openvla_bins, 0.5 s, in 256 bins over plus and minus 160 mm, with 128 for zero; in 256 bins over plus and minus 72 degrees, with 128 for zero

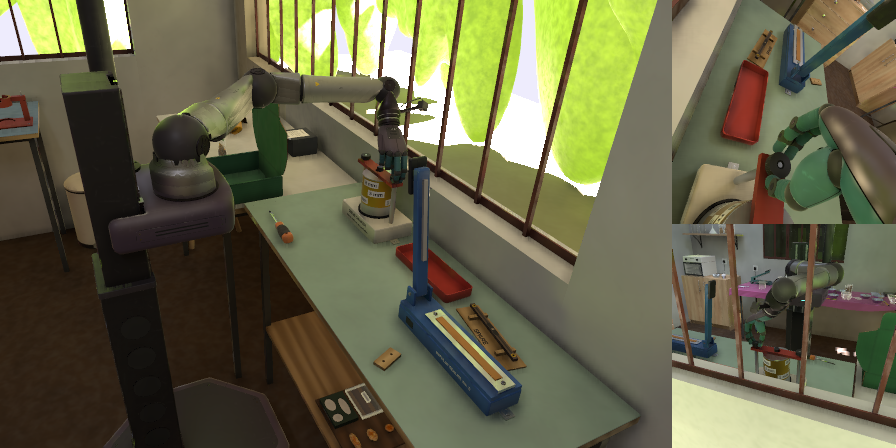R 166 -134 1457, -2 87 50, 15 50 -85, 25, tips 16 26 124, 24 66 125, 6 66 125, -10 43 55, -22 42 51. Base. Camera 803, 3 -87 -50

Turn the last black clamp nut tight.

128 128 128 131 46 80 82 128 127 128 128 129 128 128 130 128 128 126 131 128 127 130 128 128 128
